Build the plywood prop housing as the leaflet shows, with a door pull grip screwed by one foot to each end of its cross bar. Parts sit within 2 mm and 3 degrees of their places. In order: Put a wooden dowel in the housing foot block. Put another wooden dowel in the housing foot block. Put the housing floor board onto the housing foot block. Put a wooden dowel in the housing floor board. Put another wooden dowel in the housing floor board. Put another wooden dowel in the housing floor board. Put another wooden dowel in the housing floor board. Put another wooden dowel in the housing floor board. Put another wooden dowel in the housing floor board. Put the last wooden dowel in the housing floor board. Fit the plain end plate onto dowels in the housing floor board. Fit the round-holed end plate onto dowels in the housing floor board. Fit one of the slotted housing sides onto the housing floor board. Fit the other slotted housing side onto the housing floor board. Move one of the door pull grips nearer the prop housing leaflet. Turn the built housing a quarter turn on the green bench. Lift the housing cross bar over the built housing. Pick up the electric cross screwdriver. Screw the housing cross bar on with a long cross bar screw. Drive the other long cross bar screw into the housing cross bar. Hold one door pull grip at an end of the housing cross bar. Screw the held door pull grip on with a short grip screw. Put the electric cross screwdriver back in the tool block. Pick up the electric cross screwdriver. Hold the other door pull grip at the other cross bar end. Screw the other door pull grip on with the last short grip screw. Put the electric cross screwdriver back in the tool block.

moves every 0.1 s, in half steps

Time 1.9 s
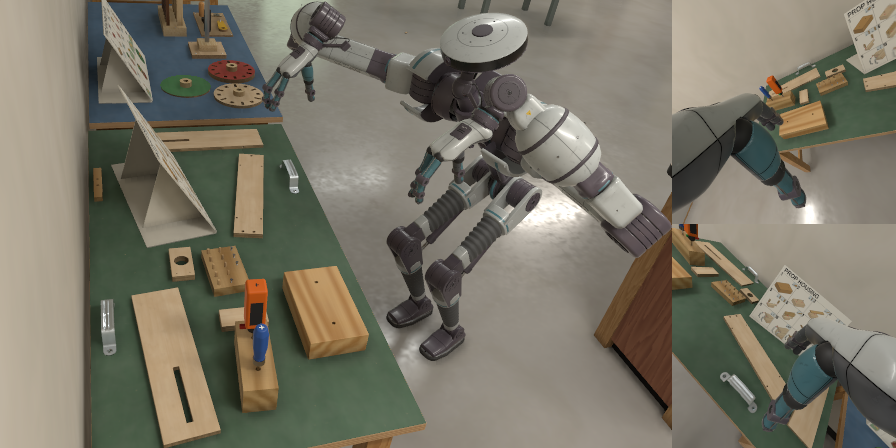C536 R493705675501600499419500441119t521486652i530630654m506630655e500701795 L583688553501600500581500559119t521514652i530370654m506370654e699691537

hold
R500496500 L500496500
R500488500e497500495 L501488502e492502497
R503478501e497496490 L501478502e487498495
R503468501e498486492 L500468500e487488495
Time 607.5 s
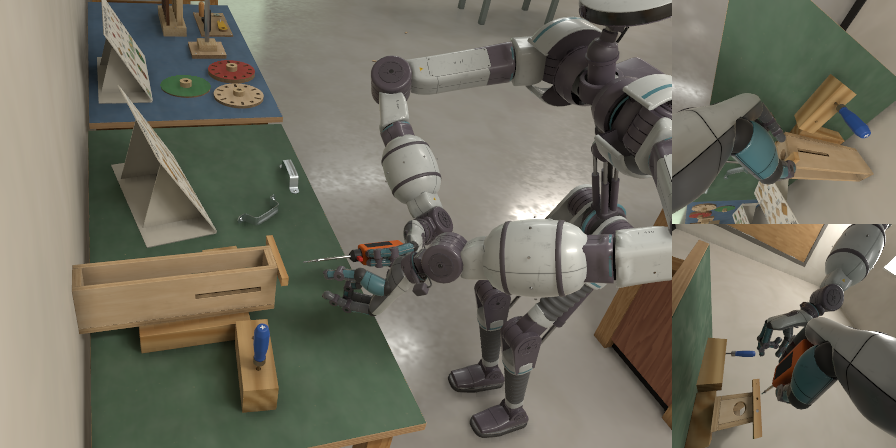C536 R548727528406508468524450417036t516530652i529584655m506588654e562676664 L525719492403509524489401495023t521472653i522412655m509446593e674640452

R462500490500500500500e499492494
R475496494
R488500497
R493498499
hold
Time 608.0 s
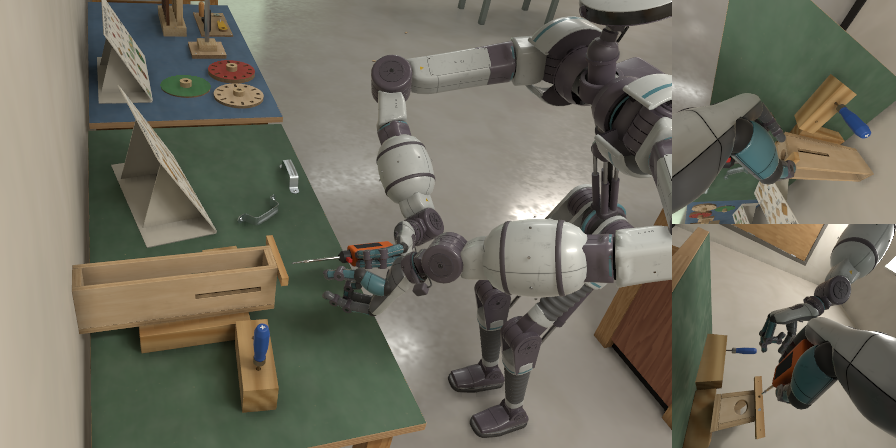C536 R543727527406508468524449417036t516530652i529584655m506588654e562675663 L525719492403509524489401495023t521472653i522412655m509446593e674640452

R500498500
hold
hold
R498500501
R494500501
R490502503501500502500
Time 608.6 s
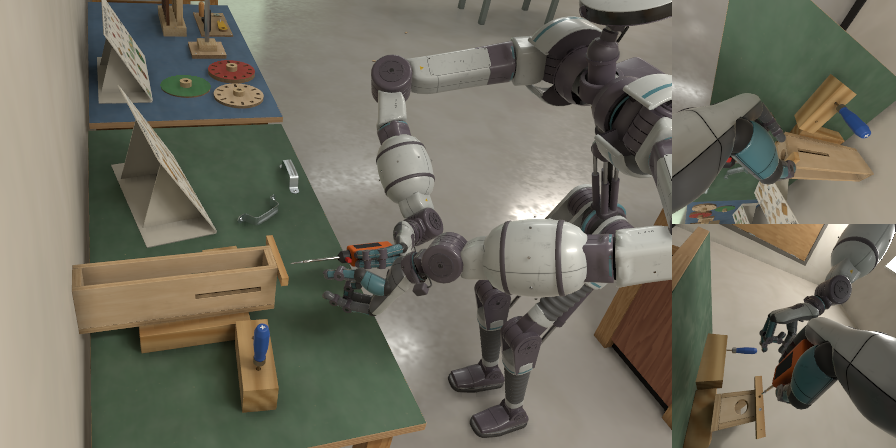C536 R543728527406508468524449417036t516530652i529584655m506588654e562675663 L525719492403509524489401495023t521472653i522412655m509446593e674640452

R489502501
R489502501
R490498498
R490498498
R489498496
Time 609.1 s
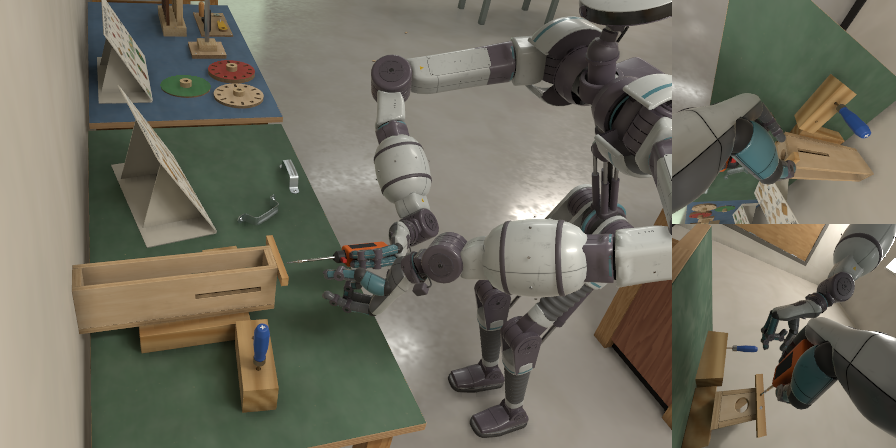C536 R540728527406507468524450417036t516530652i529584655m506588654e562675663 L525719492403509524489401495023t521472653i522412655m509446593e674640452

R489500496
R489500496
R490500498e497494495
R490498498e497492495
R489498496
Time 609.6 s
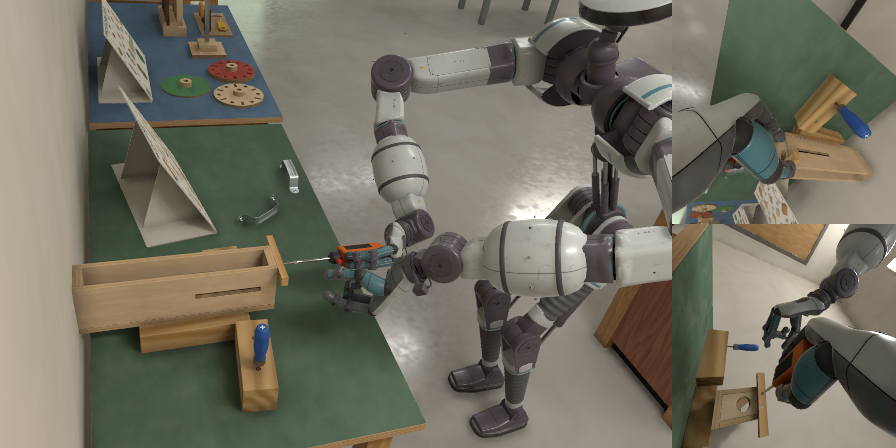C536 R537728526406507468524450417036t516530652i529584655m506588654e562674662 L525719492403509524489401495023t521472653i522412655m509446593e674641452

R489496496
R492498497
R492500497
R489500496
R489498496
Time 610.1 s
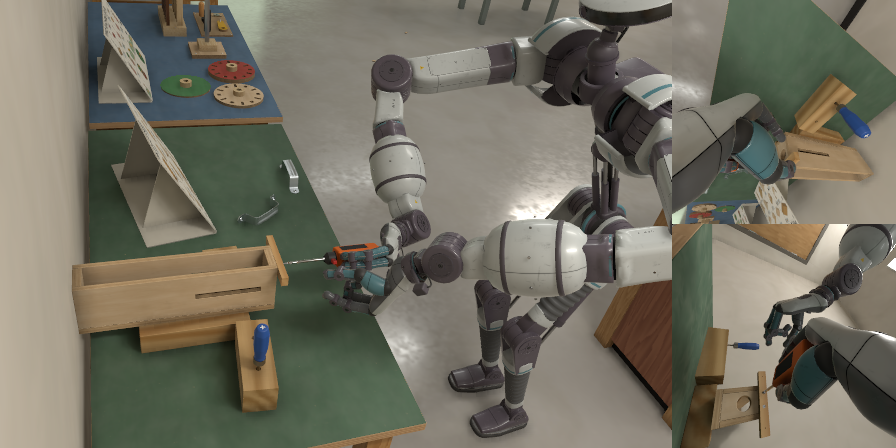C536 R534728525406507468524450417036t516530652i529584655m506588654e562674662 L525719492403509524489401495023t521472653i522412655m509446593e674640452

R490498498
R490498498
R501498502
hold
hold
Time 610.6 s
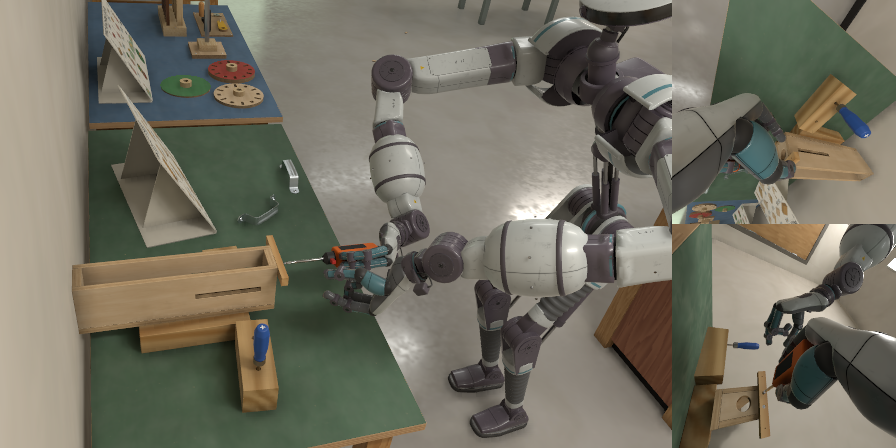C536 R534728525406507468525450417036t516530652i529584655m506588654e562675662 L525718492403509524489401495023t521472653i522412655m509446593e674640452

hold
hold
hold
R501500502
R498502501
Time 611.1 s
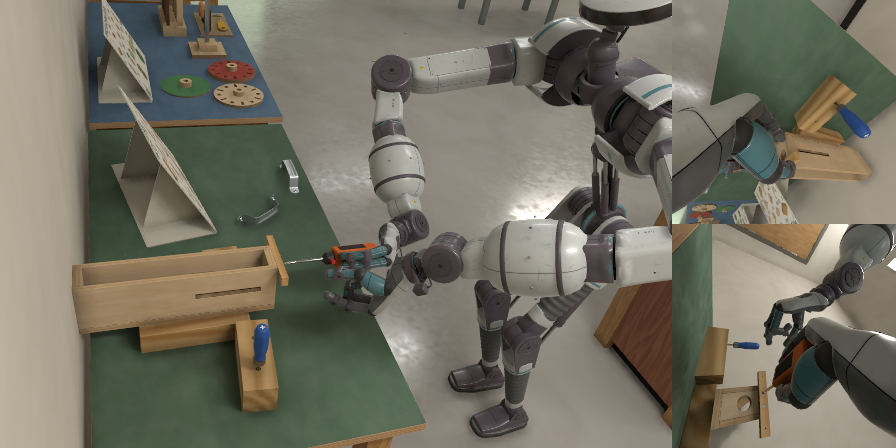C536 R534728525406507468525450417036t516530652i529584655m506588654e562675662 L525719492403509524489401495023t521472653i522412655m509446593e674640452

R489502501
R482502500
R482500500
hold
R484500499
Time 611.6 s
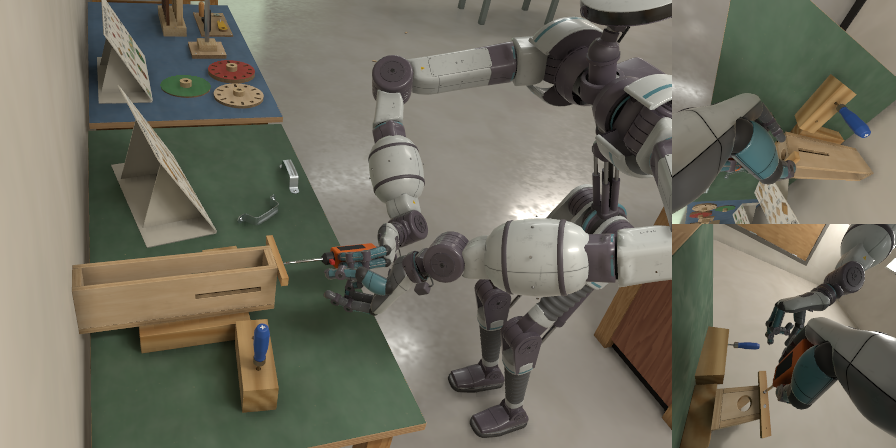C536 R533729525406507467525450417036t515530652i529584655m506588654e562675662 L526718492403509524489401495023t521472653i522412655m509446593e674640452

Ri501476492m499485495
R484498499
hold
hold
R484500499
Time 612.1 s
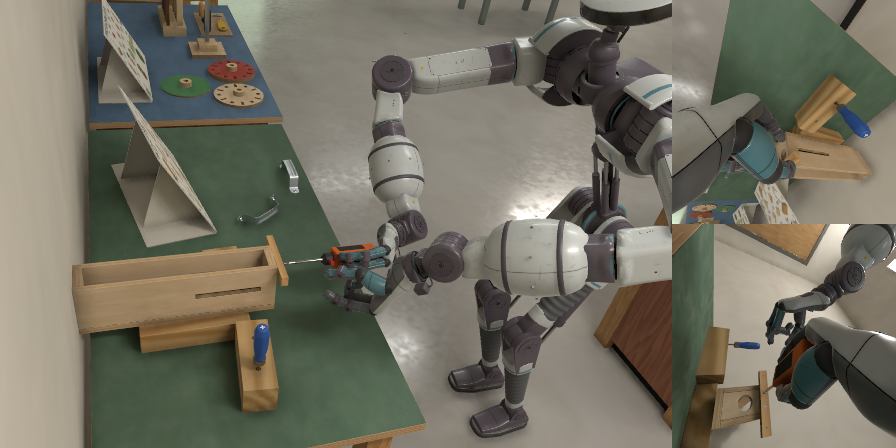C536 R533729525406507467525450417035t515530652i532584655m506588654e562675662 L526718492403509524489401495023t521472653i522412655m509446593e674640452

hold
R484498499
R484498499
hold
hold
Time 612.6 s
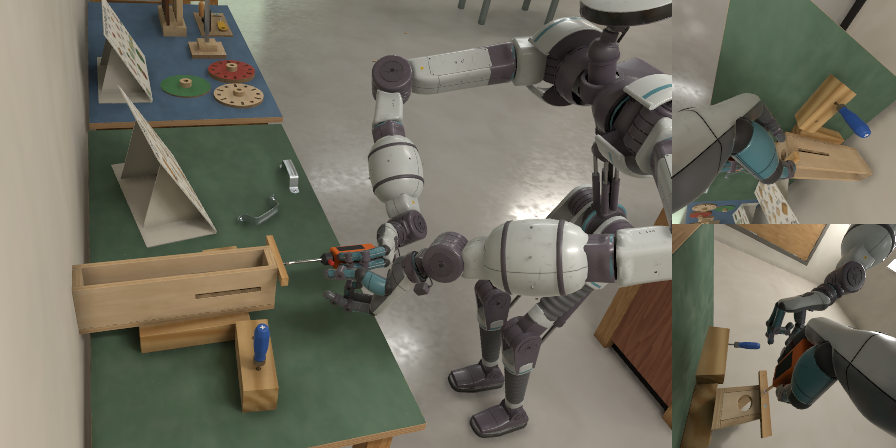C536 R533729525406507467525450417036t515530652i532584655m506589654e562675662 L526718492403509524489401495023t521472653i522412655m509446593e674640452

hold
hold
hold
hold
hold
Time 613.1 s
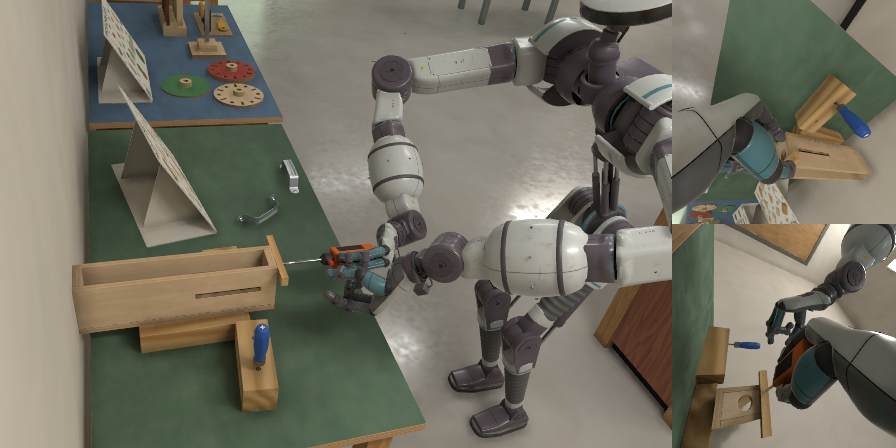C536 R533729525406507467525450417036t515530652i532584655m506589654e562675662 L526718492403509524489401495023t521472653i522412655m509446593e674640452

Rt507537488m500484495
hold
hold
hold
hold
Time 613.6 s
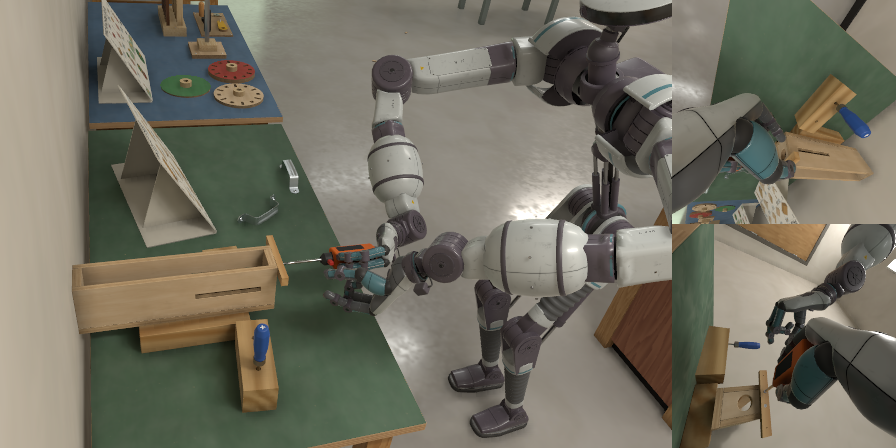C536 R532729525406507467525450417036t516530652i532584655m506588654e562675662 L526718492403509524489401495023t521472653i522412655m509446593e674640452

R486500498
hold
hold
hold
hold
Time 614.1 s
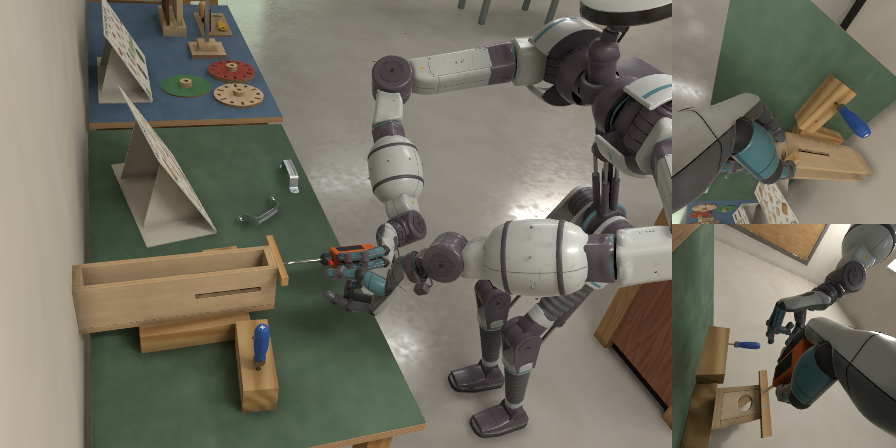C536 R532729525406507467525450417036t516530652i532584655m506588654e562675662 L526718492403509524489401495023t521472653i522412655m509446593e674640452

hold
hold
R484498499
R479498499
R478498500
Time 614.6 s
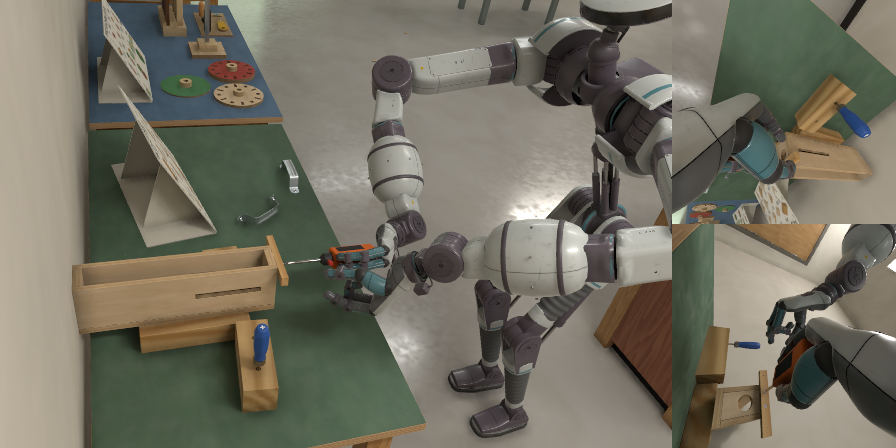C536 R532729525406507467525450417036t516530652i532584655m506588654e562675662 L526718492403509524489401495023t521472653i522412655m509446593e674640452

R475500499t509537488i497475491m501485496
R475500499
R473500500
R473498500
R473498500
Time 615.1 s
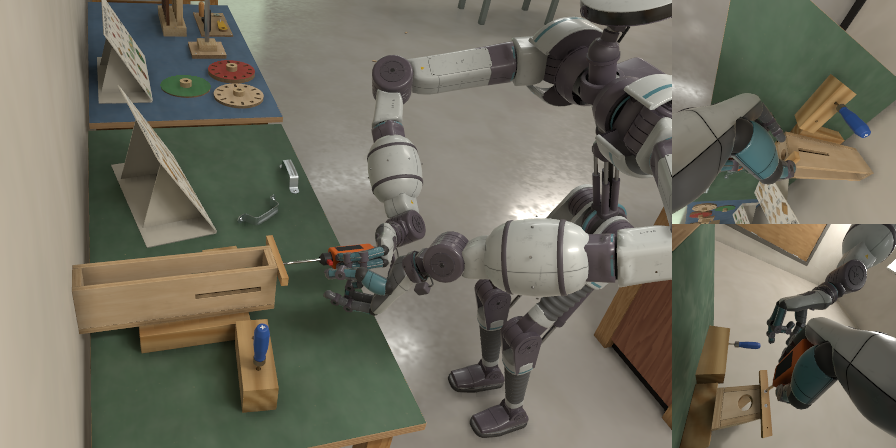C536 R532729525406507467526450417036t516530652i530584654m507588654e562675663 L526718492403509524489401495023t521472653i522412655m509446593e674640452

R473498500
R473498500496504497500
R471498500
hold
R471498500
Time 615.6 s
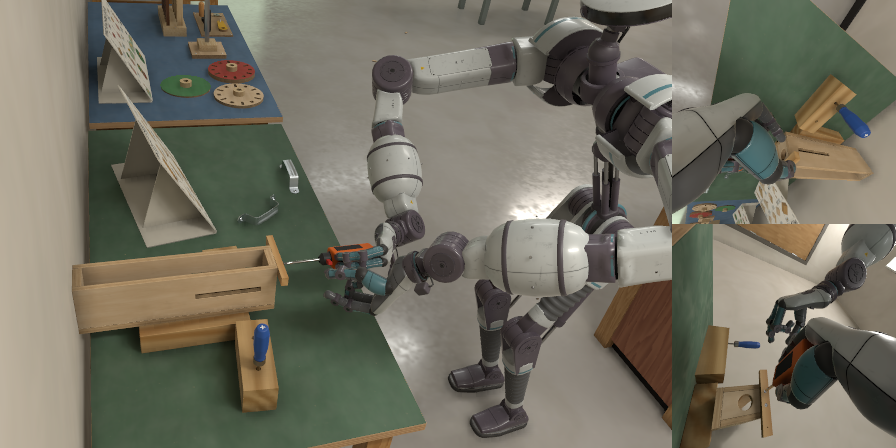C536 R531728525406507467525450417036t516530652i530584655m507588654e562676663 L526718492403509524490401495023t521472653i522412655m509446593e674640452

hold
hold
R471498499
hold
hold
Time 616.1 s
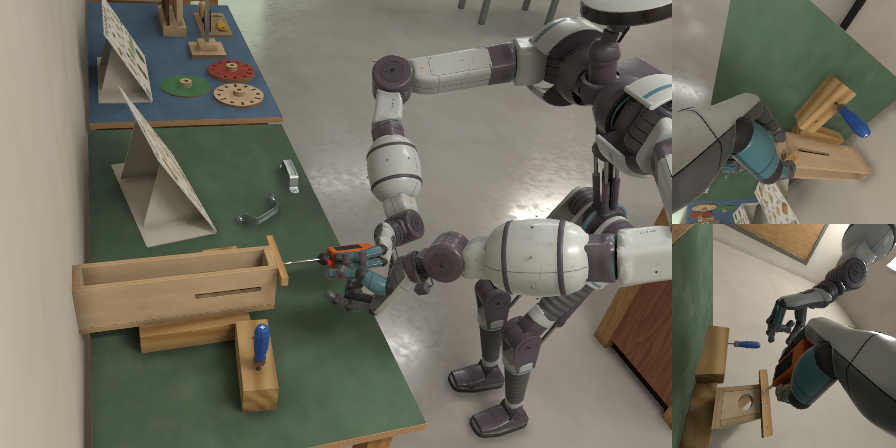C536 R531728525406507467525450417036t516530652i530584654m507588654e562675663 L526718492403509524490401495023t521472653i522412655m509446593e674640452

hold
hold
R471500499
hold
R471498500496504497500
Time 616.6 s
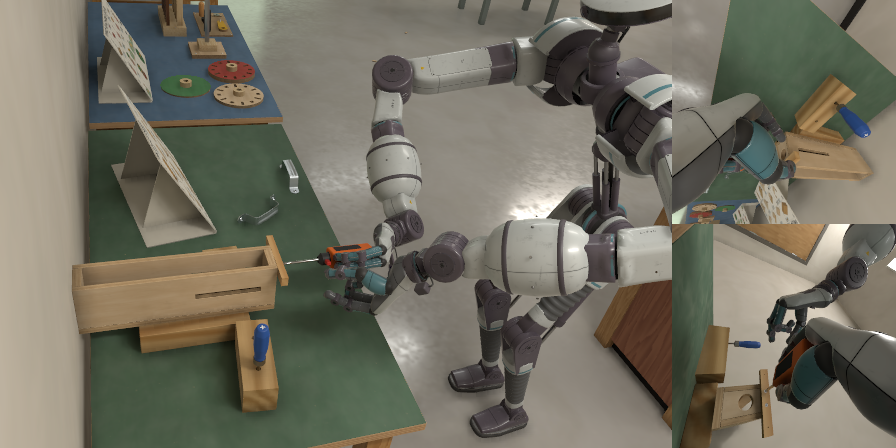C536 R531728524406507467525450417036t516530652i530584654m507588654e562676663 L526718492403509524490401495023t521472653i522412655m509446593e674640452

hold
hold
hold
R471500499497504499500
hold
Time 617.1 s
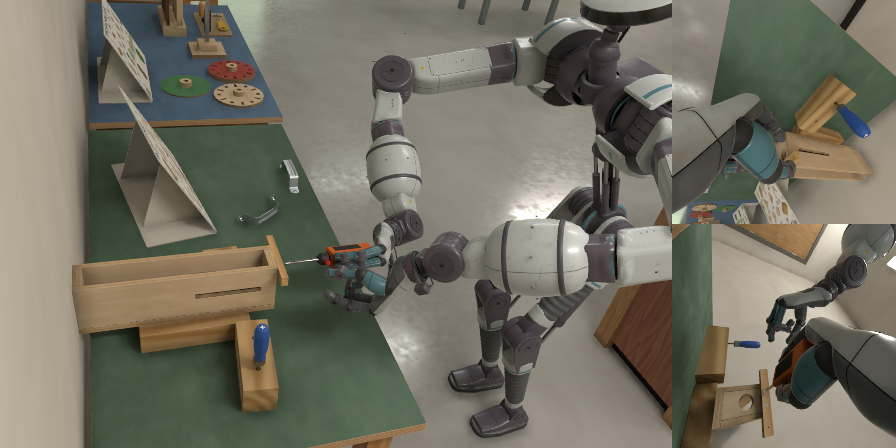C536 R530728524406508467525449418036t516530652i530584654m507588654e562676663 L526718492403509524490401495023t521472653i522412655m509446593e674640452

hold
R473498500
hold
R471498500
hold
